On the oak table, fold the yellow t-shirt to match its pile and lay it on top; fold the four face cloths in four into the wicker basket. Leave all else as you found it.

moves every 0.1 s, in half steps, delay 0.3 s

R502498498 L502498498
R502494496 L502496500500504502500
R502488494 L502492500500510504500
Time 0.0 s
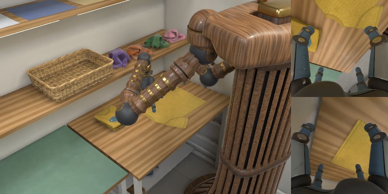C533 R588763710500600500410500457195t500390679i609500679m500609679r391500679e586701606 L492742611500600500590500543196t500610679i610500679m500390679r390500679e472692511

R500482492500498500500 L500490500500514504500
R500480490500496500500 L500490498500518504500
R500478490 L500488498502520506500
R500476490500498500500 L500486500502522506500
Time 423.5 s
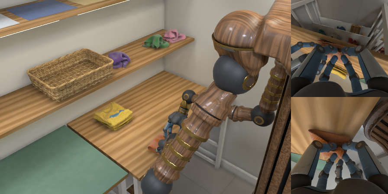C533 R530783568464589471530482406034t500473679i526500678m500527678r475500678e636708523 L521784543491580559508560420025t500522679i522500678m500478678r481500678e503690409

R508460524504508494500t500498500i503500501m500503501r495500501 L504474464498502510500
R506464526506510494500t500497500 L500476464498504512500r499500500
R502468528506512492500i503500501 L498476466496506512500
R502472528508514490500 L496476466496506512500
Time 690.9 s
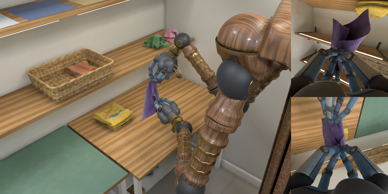C533 R507692592452585521414450508007t500488680i513501680m497515679r495500676e608699535 L511727583459507591450581471000t500507682i513496679m503488683r489500682e533705416

R520510508508494506500 L480484480488500514500
R518512506508494508500 L480482480488500516500
R518512504508494508500 L478480478486500516500
R516514502508492510500 L476478478484502514500
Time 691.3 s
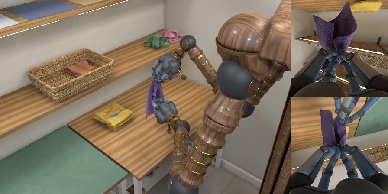C533 R511694595448582524416446501007t500488680i513501680m497515679r495500676e614702533 L506725579458510590442573465000t500507682i513496679m503488683r489500682e526703413

R512516500510492512500 L474474478486502514500
R508520498512492512500 L472472478486500516500
R506522494512492512500 L472470478484500516500
R504522492510492512500 L472466478482500514500
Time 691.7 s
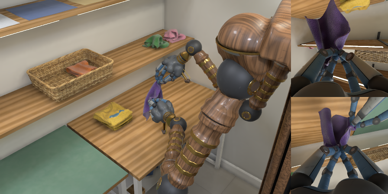C533 R514697596441577525420440494007t500488680i512501680m497515679r495500676e621705529 L501721574458515589434562458000t500507682i513496679m502488683r489500682e516698409

R502522490510492512500 L472462478482500514500
R500520488512492512500 L474458480482500512500
R498518486512492510500 L474456484482500512500
R496516486512494510500 L478454486482500512500
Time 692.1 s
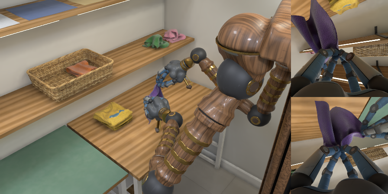C533 R514701595433569528426435484006t500488680i512501680m497514679r495500676e631707522 L494714569456522587427548451000t500508682i513496679m502488683r489500682e504691407

R496516486512494510500 L480454490482502512500
R496514484512492510500t500534475 L484452492482502510500
R494510482510492510500 L488450496484500510500
R494510482510492510500 L492452498484500510500
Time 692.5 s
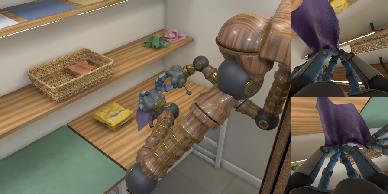C533 R513705592427561530432432474006t500488680i512501680m497514679r495500676e639709516 L488705566454529584423534446000t500508682i513496679m502488683r489500682e490681407

R494508484512494508500 L494452500484500508500
R496508486510494508500 L496452504486502508500
R496506486510494508500 L500452506486502508500
R498506488510494506500 L502456506488500508500
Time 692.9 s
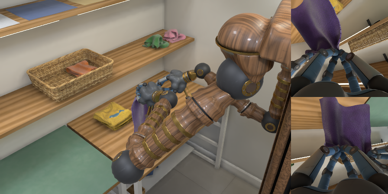C533 R511708589421554530439430464006t500489680i512501680m496514679r495500676e644709512 L485695565453537580421521443000t500508682i513496679m502488683r489500682e480672412

R498508488510496504500 L502456506488500506500
R498508490508496504500 L500458504490500506500
R498510490508496504500 L500460504492500506500
R500510492506496502500 L500464504492500504500t500462473
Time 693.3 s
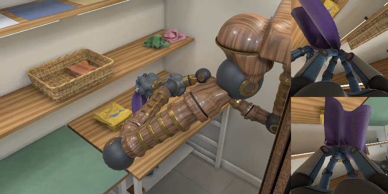C533 R509708585417547530444430456006t500489680i512502680m496515679r495500676e648709509 L485686566452542576419511443000t500507682i513496679m502488683r489499682e472663419

R502510494506498502500 L500466504494500504500
R504510498r535499469 L500474502
hold
R508512502500500496500
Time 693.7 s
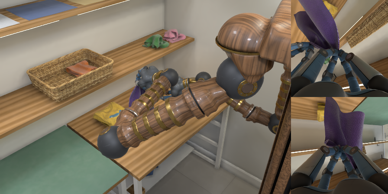C533 R507708583414542530449430451006t500489680i512503680m496516679r496501675e651709507 L485680567451547573418504443000t500506682i513496679m503487684r490498681e468657426

hold
hold
hold
hold
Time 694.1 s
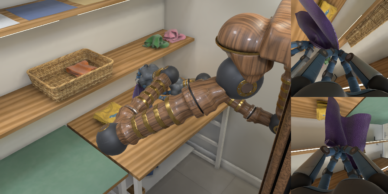C533 R506708583413540530450430450006t500490679i512503680m496516680r496501675e651709506 L486679567451548573418502443000t500506681i513495679m504486684r490497681e467655428

hold
hold
hold
hold
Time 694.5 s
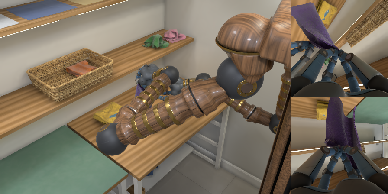C533 R506708583413540530450429450006t500490679i512503680m496516680r496501675e651709506 L486679568451548573418502443000t500506681i513495679m504486684r490497681e467655428

hold
hold
Rt500529479i459497466m504459468r530499474
Rt500511490i479497483m504478484r511499489
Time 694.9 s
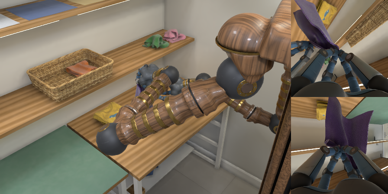C533 R506708583413540530450429450006t500490679i512503680m496516680r496501675e651709506 L486679568451548573418502443000t500506681i513495679m504486684r490497681e467655428

Rt500488500i505496496m504502496r487499501
Rt500486499i516495499m505510499r478498504
Rt500486501i520497502m505515502r476499506
Ri517499503m504513503r485500505
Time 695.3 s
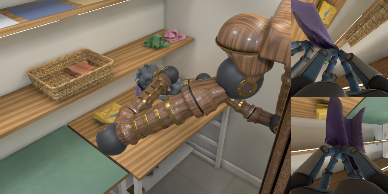C533 R507709583414541530450430450007t500489678i510504678m494515679r494501674e651709506 L485678568450547573418502443000t500506681i513495679m504487684r490497681e467655428

Ri506500501m501505501r495500501
R502498498i500500501m501500500 L502500500500500500500
Ri497500500m500498500r501500500
hold
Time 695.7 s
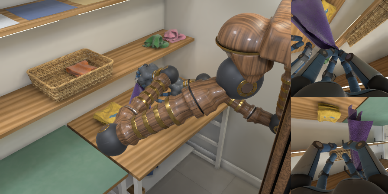C533 R507710583414542530449430450035t500474679i529500679m500528679r473500679e652709506 L485678567450547573418503443000t500506681i513495679m504487684r490498681e467655427

hold
hold
R508500498
R520502492502500502500
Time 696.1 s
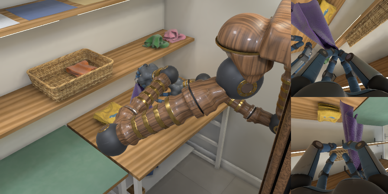C533 R507710583414542530448431450034t500473679i527500679m500527679r473500679e652709506 L485678567450547573418503443000t500506681i513495679m504487684r490498681e467655427

R530504488504502504500
R534506486506502506500
R538508484506502506500
R540510482506502506500
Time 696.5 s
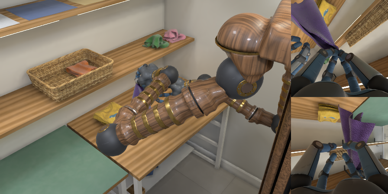C533 R509711582414541530449431449034t500473679i527500679m500527679r473500679e653709505 L485678568451547573418503443000t500506681i513495679m504487684r490498681e467655427

R540512480506502508500
R538516478506502510500
R536522476508502510500
R530526474508502510500
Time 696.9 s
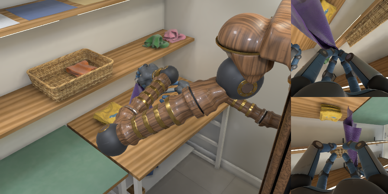C533 R517713578413536534451431447034t500473679i527500679m500527679r473500679e663707499 L485678567450547573418503443000t500506681i513495679m504487684r490498681e467655427

R522530472506502512500
R516534470508502512500
R512538470508502512500
R506536470506502512500
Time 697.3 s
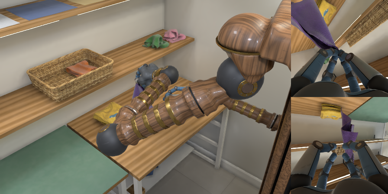C533 R524718573411528537455430444034t500473679i527500679m500527679r473500679e674704492 L485678567450547573418503443000t500506681i513495679m504487684r490498681e467655427

R504538472506502510500
R500538472506502510500
R498536474506500512500
R496532476506500510500
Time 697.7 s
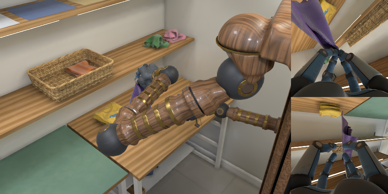C533 R526725567410518539461430441034t500473679i527500679m500527679r473500679e681702491 L485678567450547573418503443000t500506681i513495679m504487684r490498681e467655427

R496528480504500508500
R496526482504500508500
R498518486502500506500
hold
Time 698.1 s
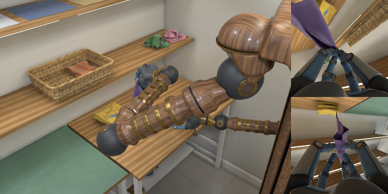C533 R525733561409509541465430438034t500473679i527500679m500527679r473500679e683702494 L485678567450547573418503443000t500506681i513495679m504487684r490498681e467655427

hold
hold
hold
R502500500
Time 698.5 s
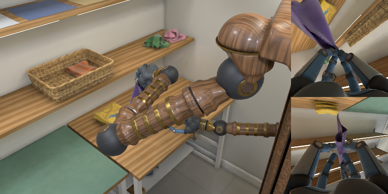C533 R524736559409505541468429437034t500473679i527500679m500527679r473500679e682702496 L485678567450547573418503443000t500506681i513495679m504487684r490498681e467655427

hold
hold
hold
hold
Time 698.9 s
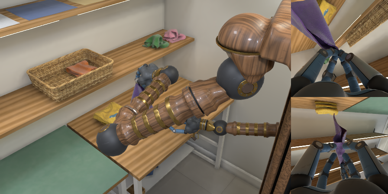C533 R524736559409506541468429437034t500473679i527500679m500527679r473500679e682702496 L485678567450547573418503443000t500506681i513495679m504487684r490498681e467655427

hold
hold
hold
hold
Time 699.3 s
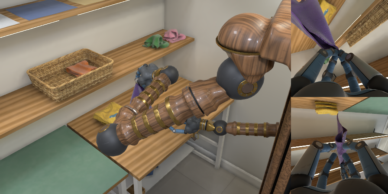C533 R524736559409506541468429437034t500473679i527500679m500527679r473500679e682702496 L485678567450547573418503443000t500506681i513495679m504487684r490498681e467655427

hold
hold
hold
hold
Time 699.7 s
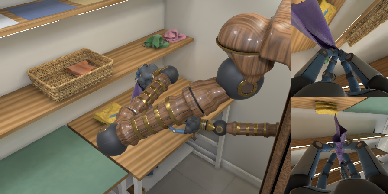C533 R524736559409506541468429437034t500473679i527500679m500527679r473500679e682702496 L485678567450547573418503443000t500506681i513495679m504487684r490498681e467655427

hold
hold
hold
hold
